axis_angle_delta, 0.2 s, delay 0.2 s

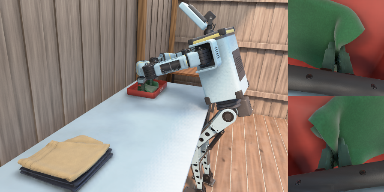R 580 -96 28, -3 19 -98, -16 97 20, 10. L 552 92 29, 3 -19 -98, -15 97 -19, 7. Base. Camera -346 1682 636, 46 -82 -34, -86 -50 4

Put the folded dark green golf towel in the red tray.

right position: 0.2 -0.7 -0.1; rotation: -0.98 -0.20 -0.02 4.8; gripper: 3.3
left position: -0.1 0.9 -0.2; rotation: 0.99 0.15 -0.02 4.9; gripper: 4.7
base: 0.0 0.0 0.0
